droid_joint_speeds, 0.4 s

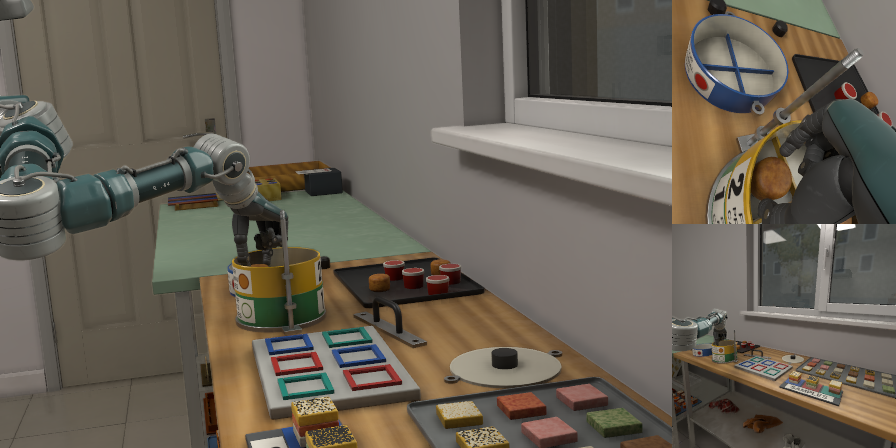R joints 114 130 -109 122 91 -64 -19, 287 -452 939, -1 4 -100, 98 20 0, 28, tips 15 17 124, 15 77 126, 6 43 74, -10 40 66, -22 39 59. Torso joints 683. Base. Camera -713 -1540 1272, 73 66 -18, 66 -75 -7

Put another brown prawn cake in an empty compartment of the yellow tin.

[0.05, -0.34, 0.26, -0.17, 0.04, -0.20, 0.33, 0.67, 0.000, -0.006, 0.000, 0.000, 0.007, 0.000, 0.000, 0.000, 0.000, 0.000, 0.000, 0.000, 0.000, 0.000, 0.000, -0.002, 0.000, 0.000, 0.000]
